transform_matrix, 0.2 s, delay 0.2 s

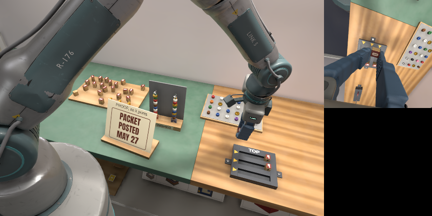R 268 -557 162, 12 -2 -99, 95 -30 12, 19. Base. Camera -249 -298 686, 76 0 -65, 2 -100 2
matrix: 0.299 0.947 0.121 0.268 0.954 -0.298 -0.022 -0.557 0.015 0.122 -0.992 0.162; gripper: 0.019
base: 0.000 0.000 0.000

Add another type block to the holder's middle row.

matrix: 0.290 0.949 0.126 0.243 0.957 -0.289 -0.030 -0.631 0.008 0.130 -0.992 0.085; gripper: 0.016
